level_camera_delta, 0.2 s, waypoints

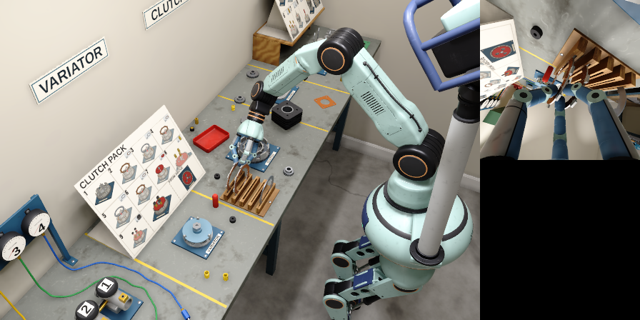R 4 1006 997, -33 71 -63, 88 0 -47, 11, tips 0 -13 146, 12 7 147, -12 7 146. Base. Camera 1111, 0 71 71, 100 0 0

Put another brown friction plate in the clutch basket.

R500500500500500500492t500505500i496498500m504498500
